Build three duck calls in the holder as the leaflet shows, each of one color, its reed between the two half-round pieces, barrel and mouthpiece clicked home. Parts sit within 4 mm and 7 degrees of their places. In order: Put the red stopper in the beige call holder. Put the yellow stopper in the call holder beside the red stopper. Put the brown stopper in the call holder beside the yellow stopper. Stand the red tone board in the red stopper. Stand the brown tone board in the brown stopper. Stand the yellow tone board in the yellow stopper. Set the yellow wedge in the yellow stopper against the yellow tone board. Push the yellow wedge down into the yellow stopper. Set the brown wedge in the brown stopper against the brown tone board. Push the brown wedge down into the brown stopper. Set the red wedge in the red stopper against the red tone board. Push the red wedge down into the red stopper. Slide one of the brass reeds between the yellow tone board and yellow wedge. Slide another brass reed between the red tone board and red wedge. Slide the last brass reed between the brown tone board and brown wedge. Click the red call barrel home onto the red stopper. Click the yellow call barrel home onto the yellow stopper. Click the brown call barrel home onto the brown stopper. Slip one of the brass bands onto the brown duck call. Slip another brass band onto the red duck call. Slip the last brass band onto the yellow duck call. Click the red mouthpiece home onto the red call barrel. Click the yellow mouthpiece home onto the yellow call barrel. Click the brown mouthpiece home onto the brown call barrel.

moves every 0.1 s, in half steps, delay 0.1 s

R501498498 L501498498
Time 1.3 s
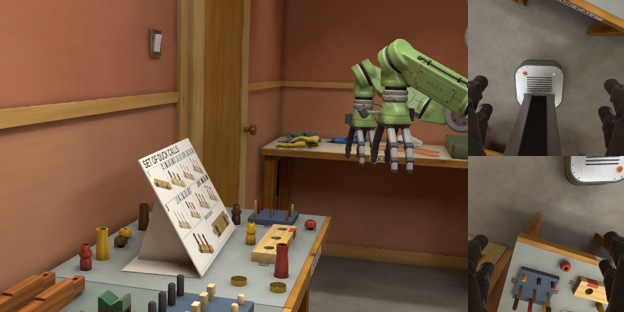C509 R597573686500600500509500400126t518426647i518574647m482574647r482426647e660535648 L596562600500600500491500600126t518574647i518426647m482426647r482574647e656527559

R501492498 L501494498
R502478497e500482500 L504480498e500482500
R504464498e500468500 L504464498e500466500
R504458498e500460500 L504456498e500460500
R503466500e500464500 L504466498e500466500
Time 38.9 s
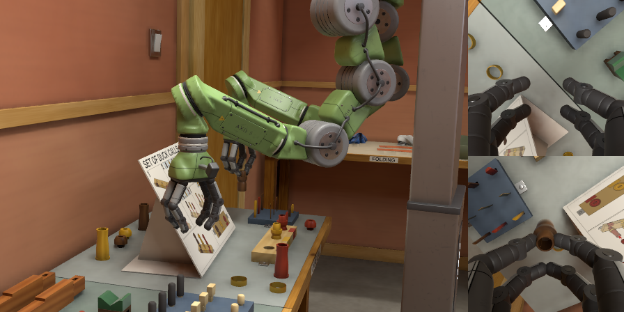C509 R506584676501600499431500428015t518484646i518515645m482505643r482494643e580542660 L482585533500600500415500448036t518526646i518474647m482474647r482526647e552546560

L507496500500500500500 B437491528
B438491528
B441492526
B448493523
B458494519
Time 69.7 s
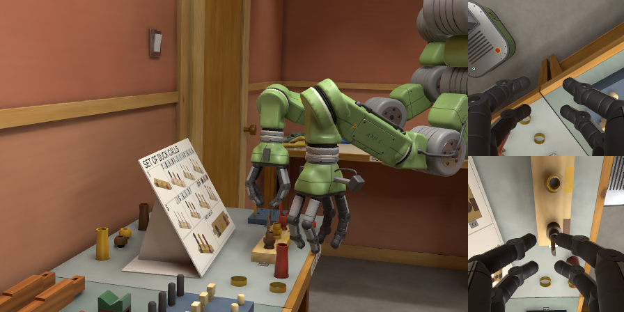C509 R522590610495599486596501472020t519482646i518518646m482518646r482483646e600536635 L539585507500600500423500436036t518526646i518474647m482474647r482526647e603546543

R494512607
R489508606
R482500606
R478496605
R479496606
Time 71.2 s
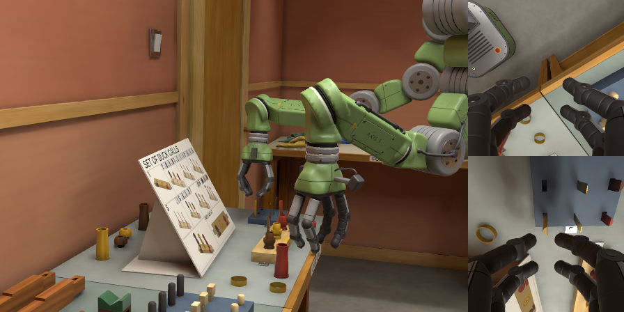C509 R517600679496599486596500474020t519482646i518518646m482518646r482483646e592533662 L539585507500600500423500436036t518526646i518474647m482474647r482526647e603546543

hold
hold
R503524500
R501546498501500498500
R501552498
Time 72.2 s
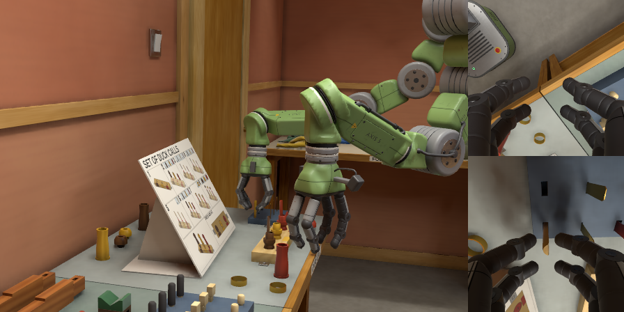C509 R517611679497599486596500474020t519482646i518518646m482518646r482483646e591534662 L539585507500600500423500436036t518526646i518474647m482474647r482526647e603546543

hold
hold
Rt500504500i500496500m500495500r500504500
hold
Rm500495500r500504500
Rt500504500i500496500m500495500r500504500
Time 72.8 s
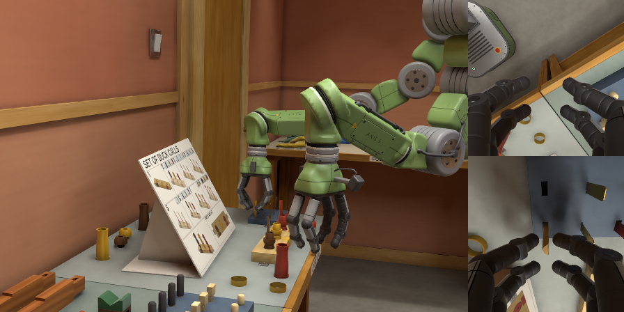C509 R517611679497599486596500474013t519486646i518515646m482514647r482486646e591534662 L539585507500600500423500436036t518526646i518474647m482474647r482526647e603546543

Ri500496500r500504500
Rt500504500r500504500
Rt500501500m500497499r500503499
Rt500504499i500493498m500492497r500507497
Rt500499500i500499500m500499500r500501500
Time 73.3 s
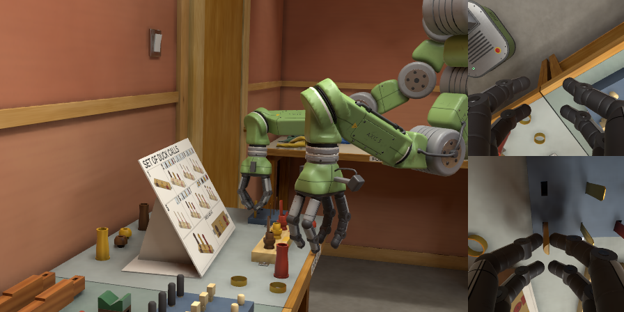C509 R517611679497599487596500474006t519490646i518511646m482509646r482491646e591534662 L539585507500600500423500436036t518526646i518474647m482474647r482526647e603546543

Rt500503499i500495498m500496498r500504499
Rt500507497i500491496m500492496r500508496
Rt500509496i500489495m500489495r500511495
R503492500
R503478500
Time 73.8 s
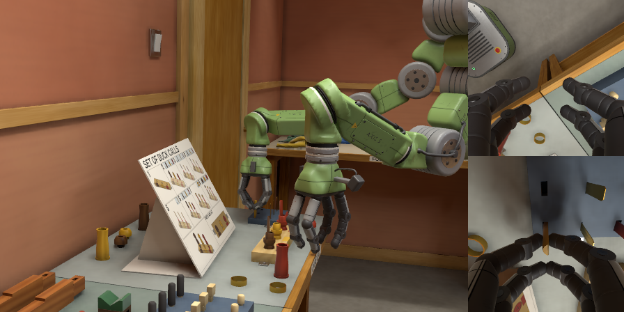C509 R517611679497599486596500474002t519491645i518509645m482505645r482494645e591534662 L539585507500600500423500436036t518526646i518474647m482474647r482526647e603546543

R504466495t500507497
R505462484
R507462460501500498500
R511464431502500497500
R513464411504498495500
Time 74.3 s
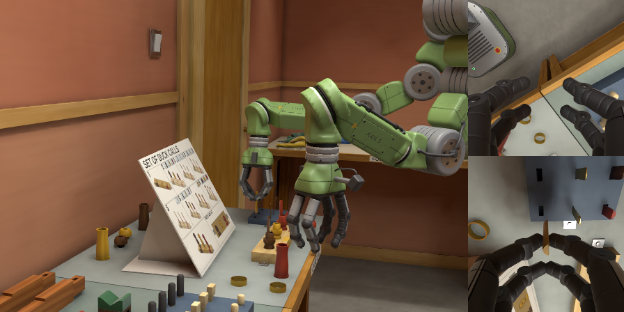C509 R518602673497599487596500473002t519491645i518509645m482505645r482494645e593534660 L539585507500600500423500436036t518526646i518474647m482474647r482526647e603546543

R512466399503498492500
R509470395503498492500
R508474394504498495500
R511478394502498497500
R512480395501498498500
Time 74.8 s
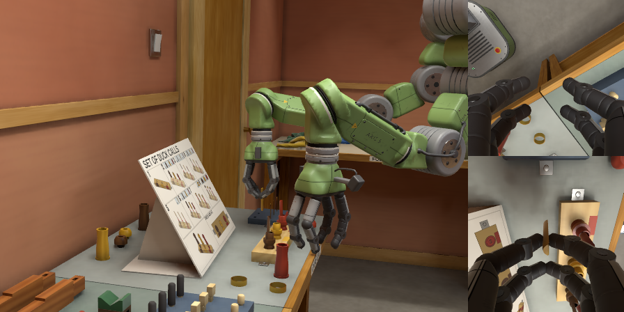C509 R520595649501600491597496475002t519491645i518509645m482505645r482494645e596535648 L539585507500600500423500436036t518526646i518474647m482474647r482526647e603546543

R518486397501500498500
R523488400502500501500
R526496417
R524504440
R516506465
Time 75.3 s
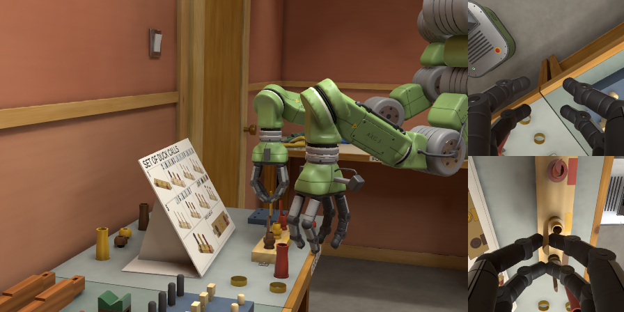C509 R525592622501600494597497475002t519491645i518509645m482505645r482494645e600536639 L539585507500600500423500436036t518526646i518474647m482474647r482526647e603546543

R508504486
hold
hold
hold
R506504502500510500500
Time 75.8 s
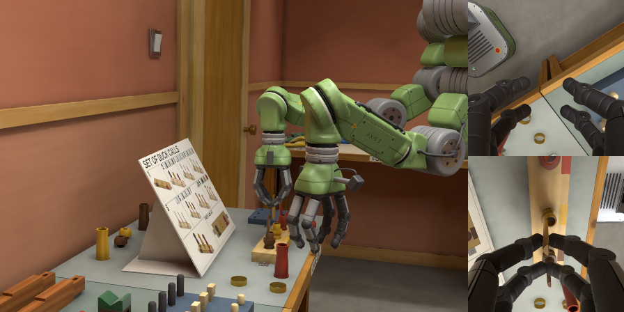C509 R526593618502600493597497475002t519491645i518509645m482505645r482494645e601537637 L539585507500600500423500436036t518526646i518474647m482474647r482526647e603546543

R509508501502520501500
R508510499504516501500
R504508498507506498500
R501506498
R500506500
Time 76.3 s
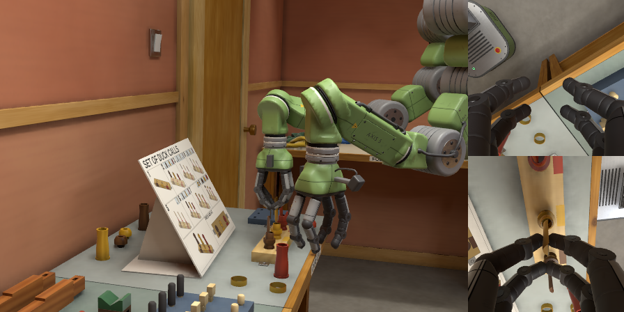C509 R527595618502600496594497466002t519491645i518509645m482505645r482494645e601538637 L540585507500600500423500436036t518526646i518474647m482474647r482526647e603546543

R500504500499500502500
R500500500496500505500
R502500504494500505500
R504502508491500506500
R506504509490500507500
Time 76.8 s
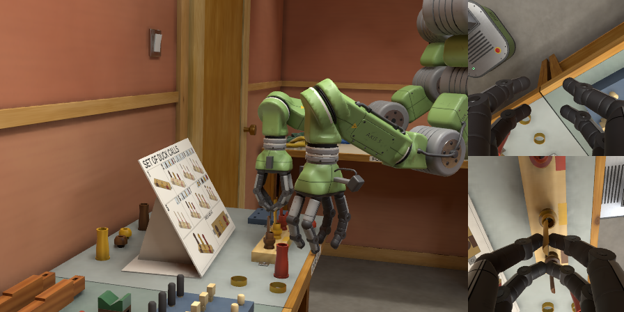C509 R526596618500600493594498466002t519491645i518509645m482505645r482494645e602539637 L539585507500600500423500436036t518526646i518474647m482474647r482526647e603546543

R507506508490500507500
R508510506492500507500
R505514504495500504500
R505518504
R500516503499500502500
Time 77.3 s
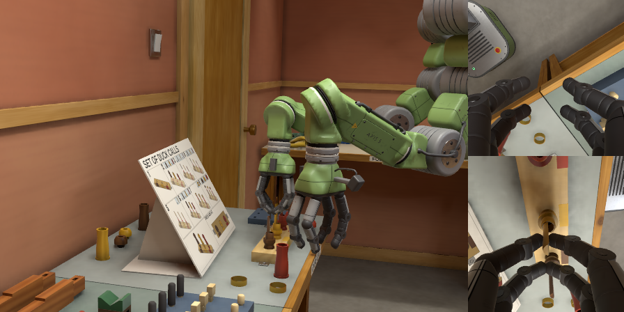C509 R527599619495599486594500466002t519491645i518509645m482505645r482494645e607542639 L539585507500600500423500436036t518526646i518474647m482474647r482526647e603546543

R502510501
hold
hold
hold
hold
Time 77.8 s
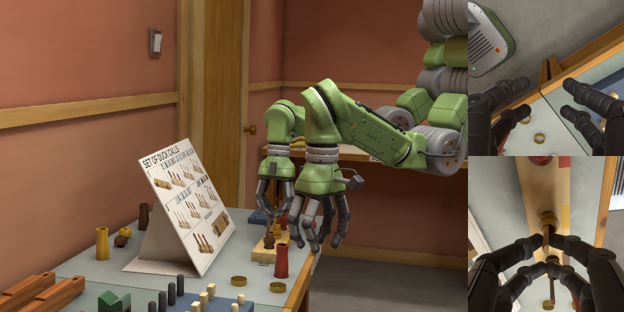C509 R527601619495599486594500466002t519491645i518509645m482505645r482494645e607542640 L539585507500600500423500436036t518526646i518474647m482474647r482526647e603546543

Rt500504499i500495498m500495498r500505498
Rt500501500i500499500m500499500r500501500
Rt500499500i500501500m500501500r500499500
Rt500498500i500502500m500502500r500498500
Rt500498499i500502499m500502499r500498499
Rt500497500i500503500m500503500r500497500
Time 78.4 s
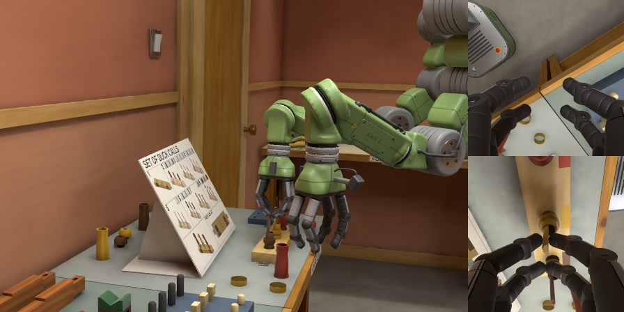C509 R527601619494599486594501466006t519489646i518511646m482507645r482492645e607542640 L539585507500600500423500436036t518526646i518474647m482474647r482526647e603546543

Rt500494501i500506501m500509501r500492501
Rm500509502
Rt500496500i500505500m500508501r500493501
Rt500498500i500503500r500496501
hold
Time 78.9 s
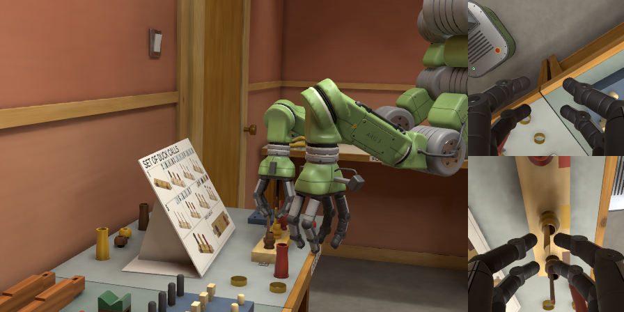C509 R527601619494599486594501466019t519483646i518517646m482517646r482483646e607542640 L539585507500600500423500436036t518526646i518474647m482474647r482526647e603546543

hold
Rt500499500
R503494502
R503482502
R502462501
